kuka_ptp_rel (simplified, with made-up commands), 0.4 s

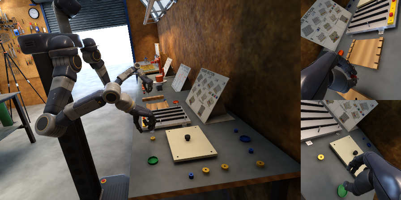R joints -76 -40 96 109 58 -74 -26, 400 -353 142, 1 0 -100, 94 34 0, 27, tips 15 25 124, 24 68 125, 6 68 125, -10 41 66, -21 39 59. L joints 54 27 -16 84 45 -100 -72, 440 382 107, 0 0 -100, -71 70 0, 5, tips 15 -34 124, 24 -54 126, 6 -56 125, -10 -42 56, -21 -41 52. Torso joints 714. Base. Camera 436 -1049 519, 1 94 -33, 99 -6 -14

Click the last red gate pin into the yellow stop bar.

R: GRIP(27.8)
L: PTP_REL {A1 -6.17, A2 -10.50, A3 -3.18, A4 16.32, A5 -3.78, A6 0.78, A7 11.27}
L: GRIP(0.0)
L: SET_thumb({thumb_x 1.0, thumb_y -0.1, thumb_z 0.5})
L: SET_ring({ring_x -0.9, ring_y -0.8, ring_z -0.4})
L: SET_little({little_x -0.3, little_y -0.8, little_z -0.9})
